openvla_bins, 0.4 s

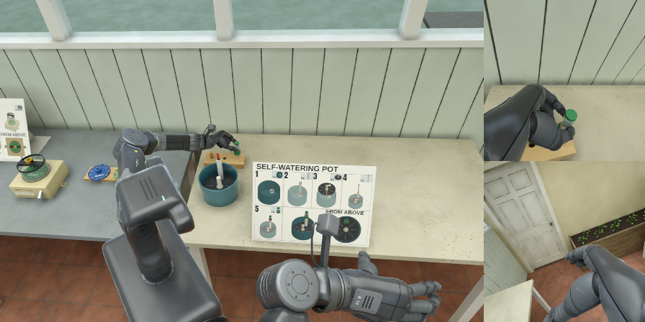R 259 186 621, 56 -5 82, 79 33 -52, 96, tips 15 -12 123, 21 106 124, 4 106 125, -13 107 122, -28 104 102. L -27 -64 1622, 80 47 37, -7 69 -72, 8, tips 15 -31 124, 15 -64 125, 7 -44 64, -10 -41 58, -22 -41 52. Base. Camera 1173, -6 -72 -69

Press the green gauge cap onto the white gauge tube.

128 128 128 128 128 128 255 128 128 128 128 128 128 128 128 128 128 128 128 128 128 128 130 119 98 128 125 122 0 128 128 128 128 128 128 128 128 128 128 128 128 128 128 128 128 128 128
